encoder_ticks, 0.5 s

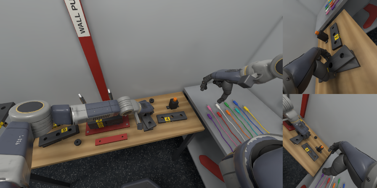R joints 103 88 -69 115 99 -73 -2, 373 -373 1051, 0 1 -100, 97 26 0, 63, tips 16 7 125, 24 86 126, 6 86 126, -10 40 66, -22 39 59. L joints 7 73 -107 75 60 -31 5, 491 -124 792, 22 3 -98, -25 97 -3, 48, tips 16 -15 125, 24 -78 126, 6 -79 126, -10 -40 61, -21 -39 55. Torso joints 556. Base. Head -12 48. Camera 111 -19 1416, 65 -14 -74, -22 -98 0
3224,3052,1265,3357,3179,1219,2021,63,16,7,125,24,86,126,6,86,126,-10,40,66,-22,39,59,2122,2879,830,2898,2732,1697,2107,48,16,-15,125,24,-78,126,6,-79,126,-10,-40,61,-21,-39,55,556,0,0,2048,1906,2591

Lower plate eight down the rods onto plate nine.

3226,3052,1266,3358,3180,1219,2021,63,15,7,125,24,86,126,6,86,126,-10,40,66,-21,39,59,2157,2998,921,3046,2692,1506,2320,34,19,-54,113,22,-58,122,6,-59,120,-10,-42,56,-21,-40,52,557,0,0,2048,1906,2591
